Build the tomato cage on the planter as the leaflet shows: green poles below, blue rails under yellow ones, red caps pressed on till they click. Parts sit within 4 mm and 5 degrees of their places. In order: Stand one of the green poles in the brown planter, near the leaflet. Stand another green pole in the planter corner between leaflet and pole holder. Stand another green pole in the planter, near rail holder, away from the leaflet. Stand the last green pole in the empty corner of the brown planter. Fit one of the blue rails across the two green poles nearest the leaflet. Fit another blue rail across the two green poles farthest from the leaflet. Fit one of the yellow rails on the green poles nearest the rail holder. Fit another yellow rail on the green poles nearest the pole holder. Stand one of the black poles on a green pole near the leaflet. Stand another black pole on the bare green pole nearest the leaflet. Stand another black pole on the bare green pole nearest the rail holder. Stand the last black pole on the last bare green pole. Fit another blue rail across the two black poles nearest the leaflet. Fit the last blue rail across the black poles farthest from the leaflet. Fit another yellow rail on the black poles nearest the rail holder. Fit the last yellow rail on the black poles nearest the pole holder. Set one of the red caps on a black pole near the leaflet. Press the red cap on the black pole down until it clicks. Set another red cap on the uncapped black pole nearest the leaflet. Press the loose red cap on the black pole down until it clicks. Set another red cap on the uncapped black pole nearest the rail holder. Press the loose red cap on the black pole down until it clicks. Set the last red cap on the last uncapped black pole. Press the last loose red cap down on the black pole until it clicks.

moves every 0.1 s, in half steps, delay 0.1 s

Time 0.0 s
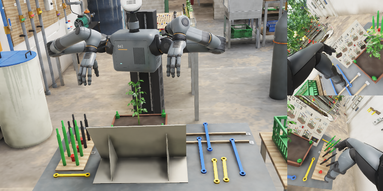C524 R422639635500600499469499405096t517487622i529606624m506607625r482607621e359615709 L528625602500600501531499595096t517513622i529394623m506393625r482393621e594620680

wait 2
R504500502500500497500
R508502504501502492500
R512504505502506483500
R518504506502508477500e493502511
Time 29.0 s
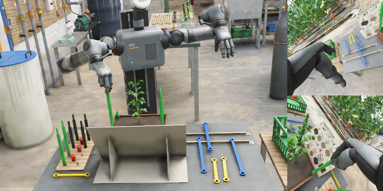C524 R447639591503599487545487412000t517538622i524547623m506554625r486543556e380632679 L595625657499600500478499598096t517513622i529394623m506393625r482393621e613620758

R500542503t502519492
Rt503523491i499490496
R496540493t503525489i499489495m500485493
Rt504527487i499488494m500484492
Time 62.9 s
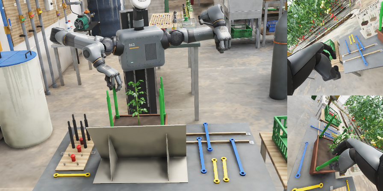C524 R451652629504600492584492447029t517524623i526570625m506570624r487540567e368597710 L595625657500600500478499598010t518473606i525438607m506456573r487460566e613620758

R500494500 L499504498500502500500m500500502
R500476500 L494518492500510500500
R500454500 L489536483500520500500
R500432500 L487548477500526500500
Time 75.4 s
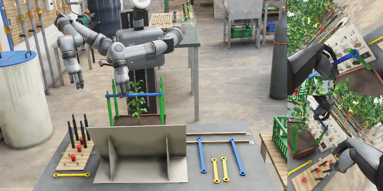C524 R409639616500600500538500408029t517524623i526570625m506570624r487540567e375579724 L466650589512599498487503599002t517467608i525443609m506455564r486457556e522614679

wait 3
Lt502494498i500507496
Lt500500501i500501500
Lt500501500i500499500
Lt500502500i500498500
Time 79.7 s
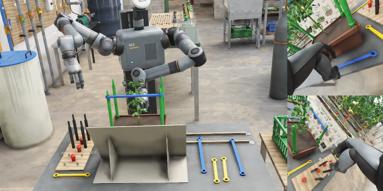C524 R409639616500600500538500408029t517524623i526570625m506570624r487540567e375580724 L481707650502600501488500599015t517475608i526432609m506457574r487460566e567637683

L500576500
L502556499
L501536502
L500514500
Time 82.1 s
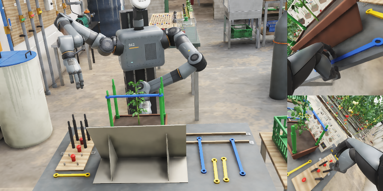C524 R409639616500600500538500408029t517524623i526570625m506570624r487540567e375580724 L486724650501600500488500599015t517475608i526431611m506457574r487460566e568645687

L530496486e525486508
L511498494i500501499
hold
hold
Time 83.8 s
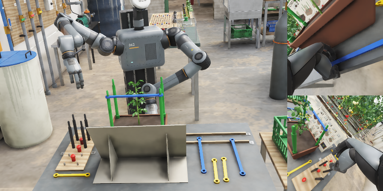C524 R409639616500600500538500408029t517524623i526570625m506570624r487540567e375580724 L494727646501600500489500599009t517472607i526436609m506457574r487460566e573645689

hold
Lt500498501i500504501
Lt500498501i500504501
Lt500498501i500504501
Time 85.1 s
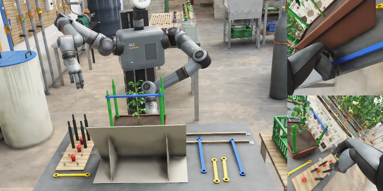C524 R409638616500600500538500408029t517524623i526570625m506570624r487540567e375580724 L494724646501600500489500599002t517468607i525443609m506456569r487459561e574642688

Li499513492m500500497r500499497
L500496500
L500480503m500500497r500499498
L499462506
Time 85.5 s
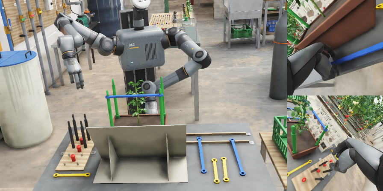C524 R409639616500600500538500408029t517524623i526570625m506570624r487540567e375580724 L494723646501600501489500599002t517468607i525443609m506456566r487459558e574642688

L499442508498500501500
L499426511m500499499r500499499e514464499
L500412513e516452497
L499402511e514450499
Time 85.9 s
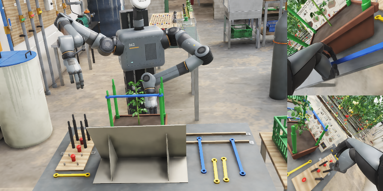C524 R409639616500600500538500408029t517524623i526570625m506570624r487540567e375580724 L494709648500600500489500599002t517468607i525443609m506456563r487458557e577637688

L499400506500498500500e513450500
L500398503498498501500e511448501
L499396498e510446502
Re503498500 L501398492e508446504
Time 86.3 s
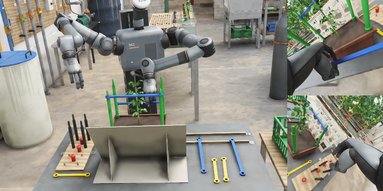C524 R409639616500600500538500408029t517524623i526570625m506570624r487540567e375579724 L493687649499600499488501599002t517468607i525443609m506455563r486457557e580625689

L501400486500500500500e508448504
L502400480e504452505
L501400470498500501500e502448506
L504404463
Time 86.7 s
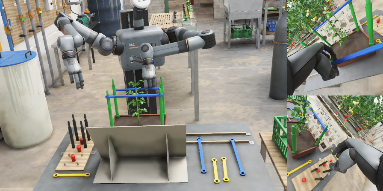C524 R409638616500600500538500408029t517524623i526570625m506570624r487540567e375579724 L494665646499600499488501599002t517468607i525443609m506455563r486457557e582614689

L504408455
L504412448
L503414443498500501500
L503424443
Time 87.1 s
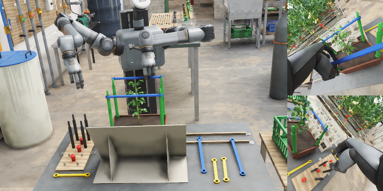C524 R409639616500600500538500408029t517524623i526570625m506570624r487540567e375579724 L494645635498600498488501599002t517468607i525443609m506455563r486457557e580605690

L504448448
L504476455e488490495
L502508475498500501500e495500497
L502528493e506510501
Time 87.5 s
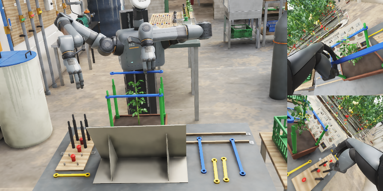C524 R409639616500600500538500408029t517524623i526570625m506570624r487540567e375579724 L495636625497600498488502599002t517468607i525443609m506455563r486457557e576601689

L501524502
hold
L500500500
hold
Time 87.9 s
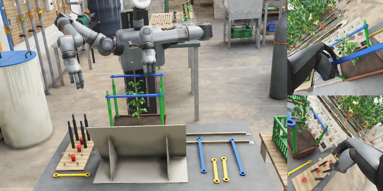C524 R409639616500600500538500408029t517524623i526570625m506570624r487540567e375579724 L495639624497600497488502599002t517468607i525443609m506455563r486457557e577603689

hold
hold
L501502502496496501500
L500506503493492504500
hold
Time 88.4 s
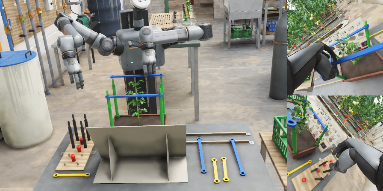C524 R409639616500600500538500408029t517524623i526570625m506570624r487540567e375579724 L495640624497600495486504599002t517468607i525443609m506455563r486457557e577603689

hold
hold
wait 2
L502502499499500498500
L500506497
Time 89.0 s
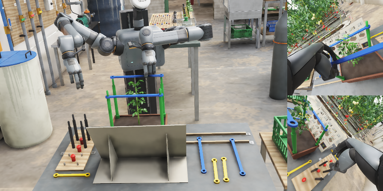C524 R409639616500600500538500408029t517524623i526570625m506570624r487540567e375579724 L495640624496600494484505599002t517468607i525443609m506455563r486457557e577603689

L499510498
L500512500
L501512502
L501510502
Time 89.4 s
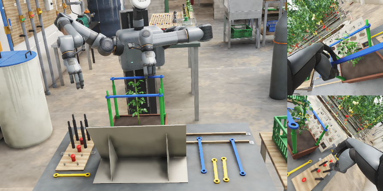C524 R409639616500600500538500408029t517524623i526570625m506570624r487540567e375579724 L495642624497600493484506599002t517468607i525443609m506455563r486457557e577604688

L500508500
L500506500
hold
hold
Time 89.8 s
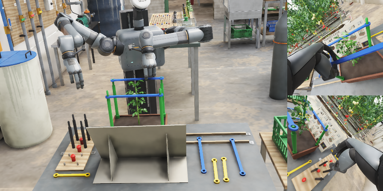C524 R409639616500600500538500408029t517524623i526570625m506570624r487540567e375579724 L495644624497600493484506599002t517468607i525443609m506455563r486457557e577605688

hold
L500508500
L500518500
L500522500
L500522500
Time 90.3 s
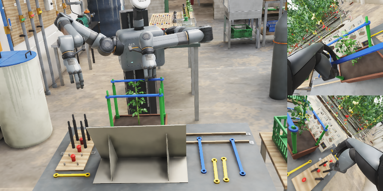C524 R409639616500600500538500408029t517524623i526570625m506570624r487540567e375579724 L495646624497600493484506599002t517468607i525443609m506455563r486457557e578606688

L498520501
L500518503
L500512500
hold
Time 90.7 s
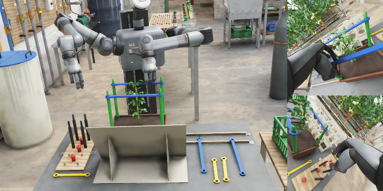C524 R409639616500600500538500408029t517524623i526570625m506570624r487540567e375579724 L495651624497600493484506599002t517468607i525443609m506455563r486457557e578608688

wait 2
Lt502494498i500507496
Lt500500501i500501500
Lt500501500i500499500
Lt500502500i500498500
Lt500502500i500497500
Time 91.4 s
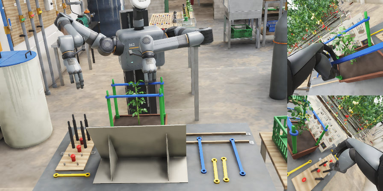C524 R409639616500600500538500408029t517524623i526570625m506570624r487540567e375579724 L495651624496600493484506599003t517469607i525443609m506455563r486457557e578609688

Lt500503500i500497500
Lt500508500i501491500m500501504r500501504
Lt501505501m500500506r500502506
Lt501502500m500500506r500502507
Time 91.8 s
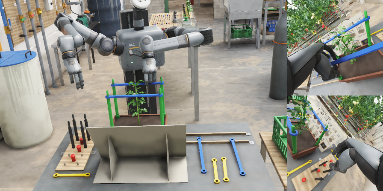C524 R409639616500600500538500408029t517524623i526570625m506570624r487540567e375579724 L495651624497600493484506599009t516473607i525438609m506456564r487458557e578609688

Lm500500506r500501505
Lm500500505r500500504
L501498502m500500505
Lr500500502
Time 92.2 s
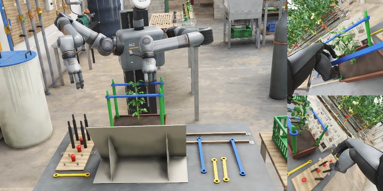C524 R409639616500600500538500408029t517524623i526570625m506570624r487540567e375579724 L495651624497600493484506599014t517475607i526432609m506456572r487460565e578609688

L500498500
R499492508 L501486502
R495476522 L503464503
R491460539 L517444514e516472516
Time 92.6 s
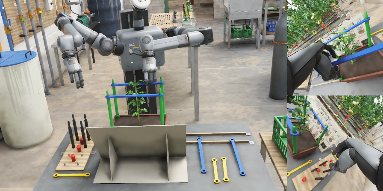C524 R409637617500600500538500408029t517524623i526570625m506570624r487540567e375579724 L495649624497600494484506599014t517475607i526432609m506456575r487460567e578608688

R489448550e503496554 L540434532502502499500e535464533
R490444554e493512555 L558434548502504499500
R491448549e490520547 L567438556502504499500
R494466534e490518532 L570442559503504497500
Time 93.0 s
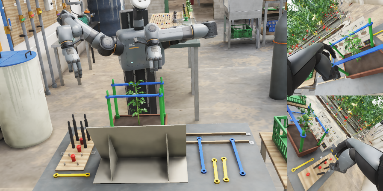C524 R406626628500600500538500407029t517524623i526570625m506570624r487540567e376578735 L504635632497600494486506599014t517475607i526432609m506456575r487460567e585602694

R499486514e493512511 L571446558
L574448558504504499500
R499500498 L575450560504504499500
L575448563503504497500
